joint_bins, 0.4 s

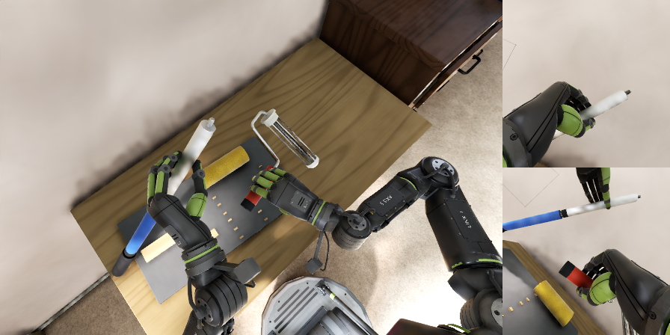R joints 67 44 -68 131 5 -69 63, 522 -79 1043, 72 12 -69, 63 31 71, 25, tips 15 27 124, 21 67 126, 3 67 125, -13 65 121, -27 62 109. L joints 61 15 -33 111 -1 -60 95, 597 31 1251, 70 -70 -14, -64 -54 -55, 18, tips 15 -30 124, 21 -63 125, 4 -63 125, -12 -62 122, -27 -61 109. Torso joints 363. Base. Camera 387 64 1668, 29 -25 -92, -66 -76 0

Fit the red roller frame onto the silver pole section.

132 179 138 142 141 135 117 26 128 128 128 128 128 128 128 128 128 128 128 128 128 128 128 114 109 81 124 47 123 147 9 128 128 128 128 128 128 128 128 128 128 128 128 128 128 128 127 128 128 128
